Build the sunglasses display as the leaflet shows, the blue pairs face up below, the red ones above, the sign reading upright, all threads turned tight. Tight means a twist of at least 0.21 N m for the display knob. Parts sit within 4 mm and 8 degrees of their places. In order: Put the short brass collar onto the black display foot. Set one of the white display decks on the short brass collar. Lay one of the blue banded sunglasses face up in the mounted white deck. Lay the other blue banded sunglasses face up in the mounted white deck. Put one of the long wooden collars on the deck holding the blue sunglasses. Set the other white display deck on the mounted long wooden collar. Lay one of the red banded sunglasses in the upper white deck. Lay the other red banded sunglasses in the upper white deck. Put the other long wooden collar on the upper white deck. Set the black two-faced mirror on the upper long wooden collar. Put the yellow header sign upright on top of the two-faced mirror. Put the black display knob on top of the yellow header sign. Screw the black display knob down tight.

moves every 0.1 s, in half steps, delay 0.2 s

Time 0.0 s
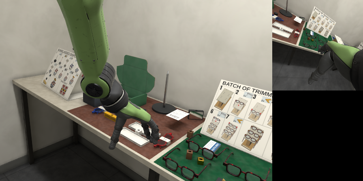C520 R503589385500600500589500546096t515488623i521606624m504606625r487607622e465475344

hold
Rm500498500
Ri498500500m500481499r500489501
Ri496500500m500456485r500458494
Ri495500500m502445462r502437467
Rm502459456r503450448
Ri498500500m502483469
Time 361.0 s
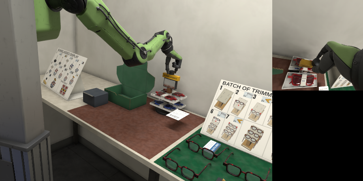C520 R559583564500600501590499544020t514522625i517569626m506545569r490542562e502548488

Rt493509500i506492500
Rt502510500i499491499
Rt508510499i495490498
Rt509507500i495492498
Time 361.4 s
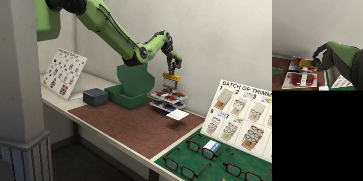C520 R559583564500600501590499544006t498531625i532561626m506545569r490542562e502548488

Ri495493498
Rt509505500i494494498
Rt510505499i493494498
Rt512505499i492495498
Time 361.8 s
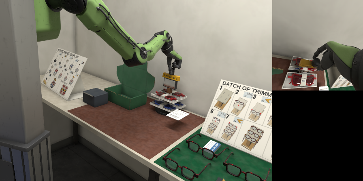C520 R559583564500600501590499544007t500531625i530561626m506545569r490542562e502548488

Rt513506498i492494497
R498500499t513507498i492493497
Rt512508498i493492498
Rt509509498i495491498
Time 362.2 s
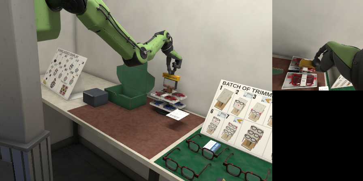C520 R559583564500600501590499544013t507527625i522565626m506545569r490542562e502548488

Rt505501500i497499500
Rt503498499i498502499
Rt502496499i499504499
Rt499497499i501503499
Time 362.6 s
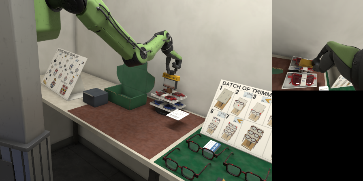C520 R559583564500600501590499544016t515525625i515567626m506545569r490542562e502548488

R500500500t491499500i508500500
Rt485504500i515496500
Rt483508500i516492500
Rt490509500i510492500
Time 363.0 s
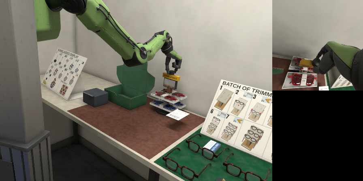C520 R559583564500600501590499544020t511522624i520570626m506545569r490542562e502548488

Rt498509500i501492499
Rt505510500i495491499
Rt507509499i494491498
Rt508506500i495493499
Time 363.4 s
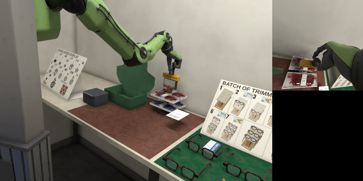C520 R559583564500600501590499544006t499532624i531560625m506545569r490542562e502548488

Rt509505500i496494498
Rt510504500i495495498
Rt510504499i493495498
Rt511505498i492495497
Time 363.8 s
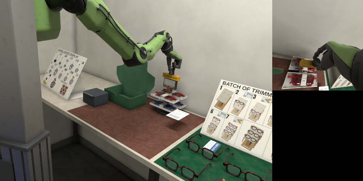C520 R559583564500600501590499544006t501531625i529561626m506545569r490542562e502548488

Rt512506498i492494497
Rt512507498i493493498
Rt511508498i495492498
Ri497492498
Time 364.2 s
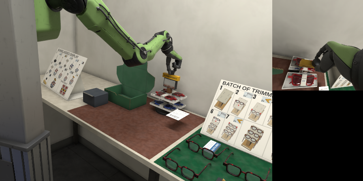C520 R559583564500600501590499544013t509527625i520565626m506545569r490542562e502548488

Rt504499500i498501500
Rt502496500i498504500
Rt500496500i499504500
Rt494498500i505503500
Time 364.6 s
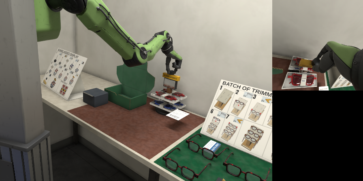C520 R559583564500600501590499544016t516525625i515567626m506545569r490542562e502548488

Rt487502500i513499500
Rt483507500i516494500
Rt487509499i513491499
Rt495509499i505491499
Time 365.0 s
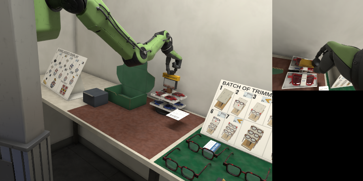C520 R559583564500600501590499544017t504524625i527568626m506545569r490542562e502548488

Rt503509499i498491498
Rt507509499i494491498
Rt508506500
Ri495494498
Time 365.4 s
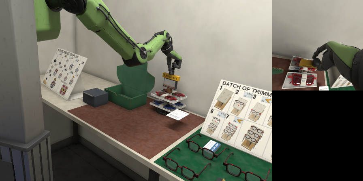C520 R559583564500600501590499544004t500532624i531559625m506545569r490542562e502548488

Rt508505500i494495498
Rt509504499i493495498
Rt511505499i492495498
Rt512505499i492495498
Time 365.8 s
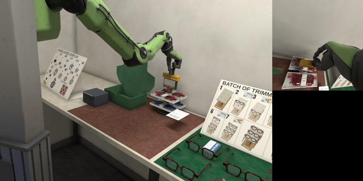C520 R559583564500600501590499544007t502531625i528561626m506545569r490542562e502548488

Rt513507498i493494497
Rt512508498i494493498
hold
Rt505500500i497500500
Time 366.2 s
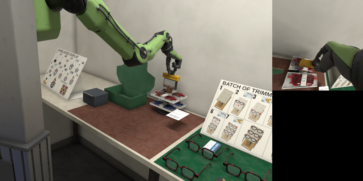C520 R559583564500600501590499544014t511526625i519566626m506545569r490542562e502548488

Rt503498500i498503500
Rt502496499i499504499
Rt497497499i503503499
Rt489500500i509500500
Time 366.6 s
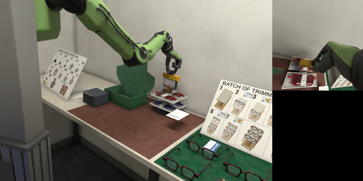C520 R559583564500600501590499544017t517524625i515568626m506545569r490542562e502548488

Rt483505500i515495500
Rt484508500i515492500
Rt491509500i508492500
Rt500509500i500492499
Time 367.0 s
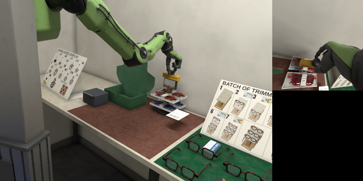C520 R559583564500600501590499544014t501526625i530566626m506545569r490542562e502548488

Rt507510499i495490498
Rt508509499i495491498
Rt508506500i495493499
Rt508505500i494494498
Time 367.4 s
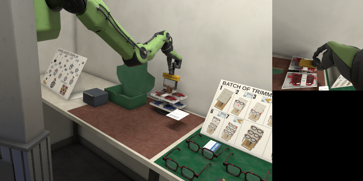C520 R559583564500600501590499544005t499533624i531560626m506545569r490542562e502548488

Rt510504499i494495497
Rt511504498i493495497
Rt512505498i492495497
Rt513506498i492494498
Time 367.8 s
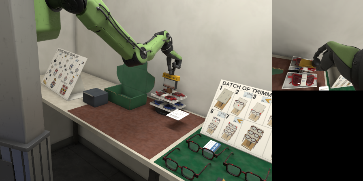C520 R559583564500600501590499544008t502530625i527562626m506545569r490542562e502548488

Rt512508498i493493498
Rt511509498i495492498
Rt508510498
Rt504499500i498501500
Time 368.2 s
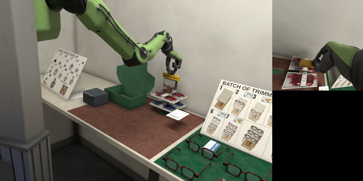C520 R559583564500600501590499544015t513525624i516566626m506545569r490542562e502548488

Rt502497500i499504500
Rt499497500i500504500
Rt493499500i507501500
Rt485503500i513497500
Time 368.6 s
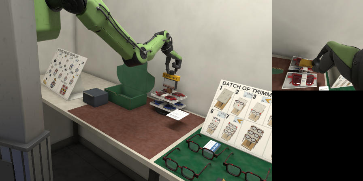C520 R559583564500600501590499544018t517523625i515569626m506545569r490542562e502548488

Rt483507500i516493500
Rt488508500i511492500
Rt497509499i503492499
Rt505510499i497491498
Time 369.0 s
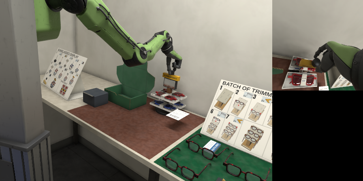C520 R559583564500600501590499544012t499528625i532564626m506545569r490542562e502548488

Rt507510499i494490498
Rt508506500i495493498
Rt508505500i494493498
Rt509505500i494494498
Rt510505499i493495498
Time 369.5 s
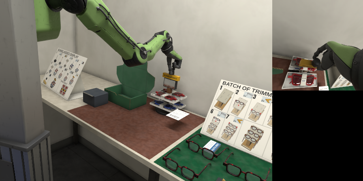C520 R559583564500600501590499544005t500532624i530560626m506545569r490542562e502548488

Rt512505498i493495497
Rt513506498i492494497
Rt513507498i493493497
Rt512509498i494492498
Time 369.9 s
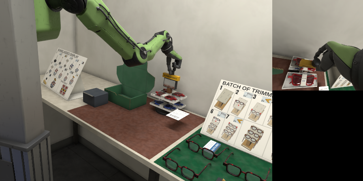C520 R559583564500600501590499544011t504528625i525564626m506545569r490542562e502548488

Rt510510498
R497500501t505500500i497500500
Rt504497500i499503500
Rt502497500
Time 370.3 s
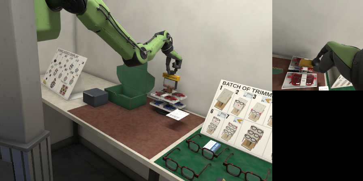C520 R559583564500600501590499544015t514525625i516567626m506545569r490542562e502548488

Rt497498500i504502500
Rt488501500i511499500
Rt483506500i516494500
Rt484508499i514492499
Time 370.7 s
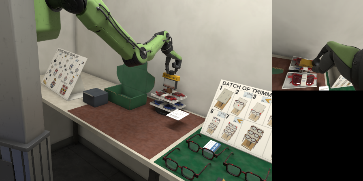C520 R559583564500600501590499544020t516522625i516570626m506545569r490542562e502548488

Rt493509499i506492499
Rt502509500i499491499
Rt507510500i494490499
Rt508506500
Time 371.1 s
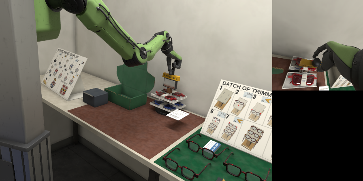C520 R559583564500600501590499544009t498529624i533562626m506545569r490542562e502548488

Rt508505500i495494498
Rt509505499i495494497
Rt510505499i494495497
Rt511505499i493495498
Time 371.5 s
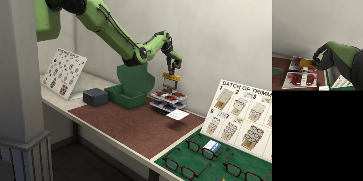C520 R559583564500600501590499544006t500532625i530560626m506545569r490542562e502548488

Rt512505499i492495498
Rt512506498i492494497
Rt511508498i492493498
Rt509509498
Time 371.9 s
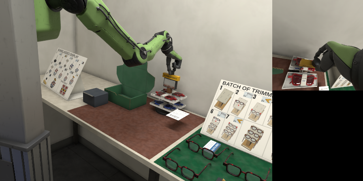C520 R559583564500600501590499544012t506528625i524564626m506545569r490542562e502548488

Rt505500500i497500500
Rt503498500i499502500
Rt502496499i499504499
Rt498497499i501503499
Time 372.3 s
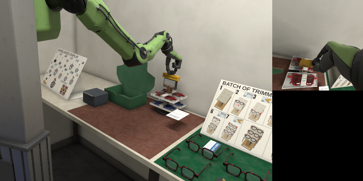C520 R559583564500600501590499544015t515526625i515567626m506545569r490542562e502548488

Rt491499500i508501500
Rt484504500i514496500
Rt484508500i516492500
Rt490509500i510492500
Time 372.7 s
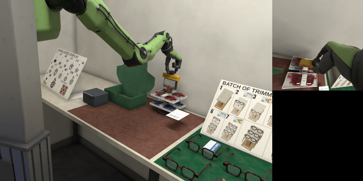C520 R559583564500600501590499544020t513522624i517570626m506545569r490542562e502548488

Rt499509500i502492499
Rt505509499i495491498
Rt507509499i494491498
Rt508506500i495494499
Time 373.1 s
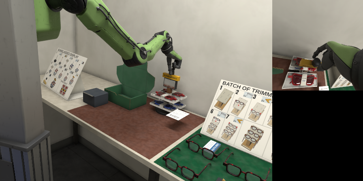C520 R559583564500600501590499544007t498531625i532561626m506545569r490542562e502548488

Rt508505500i495494498
Rt509504500i494495498
Rt510505499i493495498
Rt512505498i493495497
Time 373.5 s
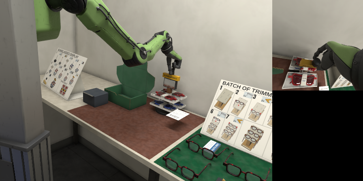C520 R559583564500600501590499544006t501532625i529560626m506545569r490542562e502548488

Rt512506498i493494498
Rt512507498i493493498
Rt510508498i494492498
Rt509509498
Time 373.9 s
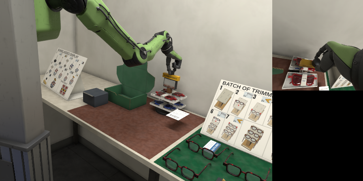C520 R559583564500600501590499544013t509527625i521565626m506545569r490542562e502548488

Rt504499500i498501500
Rt503496500i499504500
Rt500496499
Rt494498499i505502499
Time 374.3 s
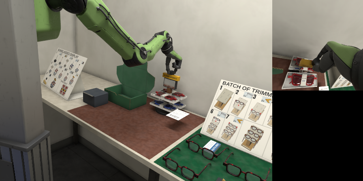C520 R559583564500600501590499544015t516525625i515566626m506545569r490542562e502548488

Rt486502500i512498500
Rt482507500i516494500
R500500500t487509500i513492500
Rt495509500i505492499
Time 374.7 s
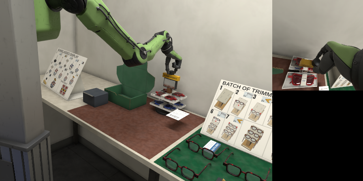C520 R559583564500600501590499544020t511522624i520569626m506545569r490542562e502548488

Rt503509500i498491499
Rt507510499i494491498
Rt508506500
Rt508505500i495494498
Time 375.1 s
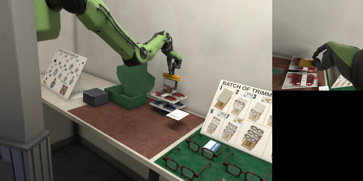C520 R559583564500600501590499544006t499532625i532560626m506545569r490542562e502548488

Rt509504500i494494498
Rt510505499i493495498
Rt511505498i492495497
Rt512506498i492494497
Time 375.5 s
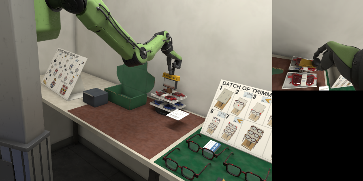C520 R559583564500600501590499544007t501531625i529561626m506545569r490542562e502548488

Rt512507498i493493497
Rt512508498i494492498
Rt510510498
Rt505501500i497500500
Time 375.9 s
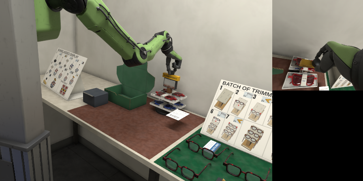C520 R559583564500600501590499544015t510526625i519566626m506545569r490542562e502548488

Rt503498500i499502500
Rt502497500i499504500
Rt497497499i502502499
Rt489500499i509500499
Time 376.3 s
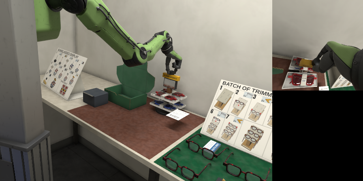C520 R559583564500600501590499544017t516524625i515568626m506545569r490542562e502548488

Rt483505500i515495500
Rt484508500i516493500
Rt492509500i509492500
Rt500509500i500491499
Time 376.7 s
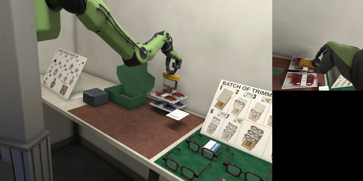C520 R559583564500600501590499544016t503525625i527567626m506545569r490542562e502548488

Rt506510499i494490498
Rt507509499i494491498
Rt508506500i495493498
Rt509505500i495494498
